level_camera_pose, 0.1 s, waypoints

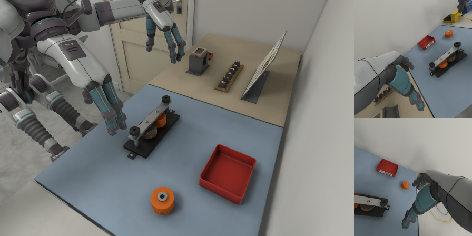R -175 306 361, 0 100 0, 69 0 -72, 113, tips 21 -9 153, 34 123 155, 9 124 154. L -53 323 710, 0 100 1, -78 -1 63, 111, tips 22 9 153, 34 -120 155, 9 -124 154. Base. Camera 1373, 0 67 74, 100 0 0
R456577340500600500569500428113t500500500i500500500m500500500 L487581428500600501422499563111t500500500i500500500m500500500 B500500500

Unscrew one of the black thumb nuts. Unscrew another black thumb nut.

R459581347500600500557500418086t500511501i500483500m500482500 L489583417500600501470499595084t500489501i500516500m500518500 B499500500
